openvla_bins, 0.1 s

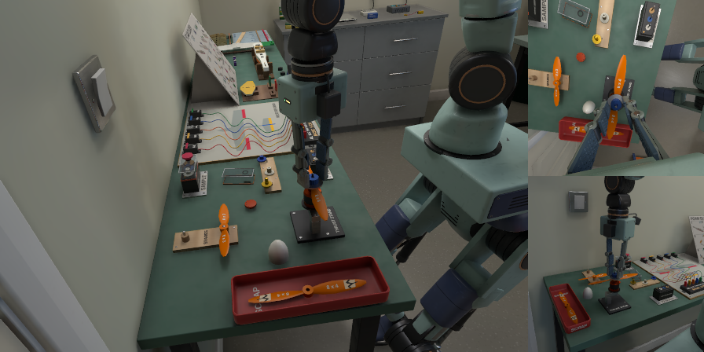R 90 -8 629, 9 82 57, 85 -35 38, 30. Camera 494, -8 -82 -57

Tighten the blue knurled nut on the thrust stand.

128 128 128 124 92 104 55
